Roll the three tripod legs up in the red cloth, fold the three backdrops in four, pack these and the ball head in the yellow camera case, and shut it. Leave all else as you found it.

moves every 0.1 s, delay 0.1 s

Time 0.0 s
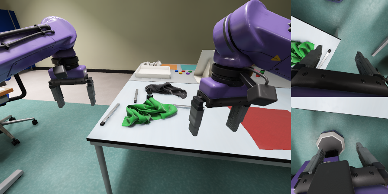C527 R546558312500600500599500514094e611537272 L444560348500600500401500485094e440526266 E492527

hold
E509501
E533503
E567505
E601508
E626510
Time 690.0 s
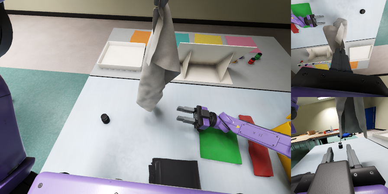C554 R540631320402488516516500599039e632592252 L513529333502598517409494542003e449516286 E506554

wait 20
R498500500
R495500500500501500500
R489501500500502501500
R485502499500504501500
R480503499500505501500
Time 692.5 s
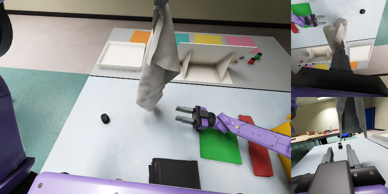C554 R538631320402488517517500599039e632592253 L513529333502598517409494542003e449516286 E506554

R477503499500506500497
R475502500500506501500
R475502500500507501500
R474503500500507501500
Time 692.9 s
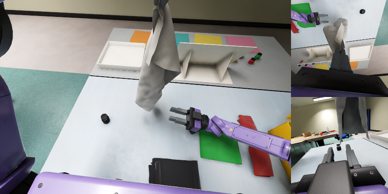C554 R531632320404487523523500597036e631594254 L513529333502598517409494542003e449516286 E506554

R475503500500507500500
R476503499500506500500
R479503500501506500500
R484502500
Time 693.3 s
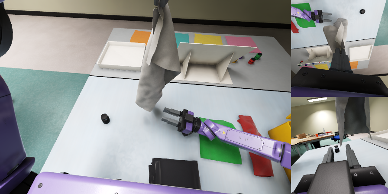C554 R523633320406486530530500595036e629598255 L513529333502598517409494542003e449516286 E506554

R489502500500503500500
hold
hold
hold
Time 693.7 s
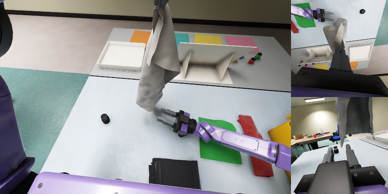C554 R519634320407486533533500594036e628601256 L513529333502598517409494542003e449516286 E506554

hold
R498499500
R496499501
R492499503
R489499505
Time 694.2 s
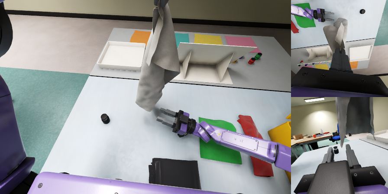C554 R519633320407486533533500594036e628601256 L513529333502598517409494542003e449516286 E506554

R486499507
R483498508
R482498509
R481497509
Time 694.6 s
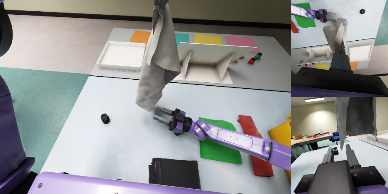C554 R514633322407486533533500594036e626603259 L513529333502598517409494542003e449516286 E506554

R481498509
R481498509
R482498508
R484498507
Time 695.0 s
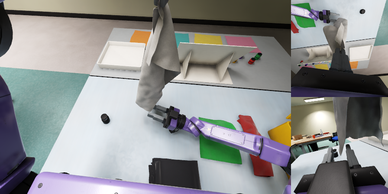C554 R508632325407486533533500594036e622606263 L513529333502598517409494542003e449516286 E506554

R488498505
R492499504
hold
hold
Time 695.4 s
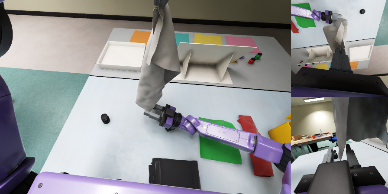C554 R504632327407486533533500594036e620607265 L513529333502598517409494542003e449516286 E506554

hold
hold
R500500499500500500464
hold
hold
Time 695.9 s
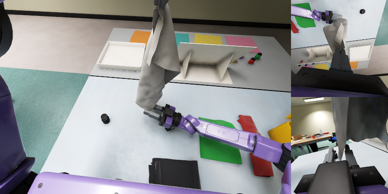C554 R504632327407486533533500594016e619607266 L513529333502598517409494542003e449516286 E506554

hold
hold
hold
hold
